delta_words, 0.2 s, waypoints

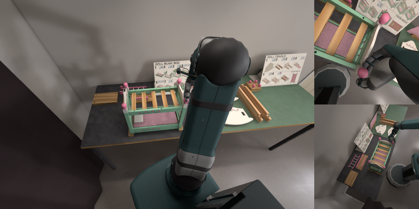R 170 551 507, -12 80 -59, 16 60 78, 33, tips 15 22 124, 22 71 126, 3 70 126. Base. Camera 895, 0 77 64, 100 0 0

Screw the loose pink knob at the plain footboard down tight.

R left 1 near 2 ccw 30t500500500m500500500 B500500500
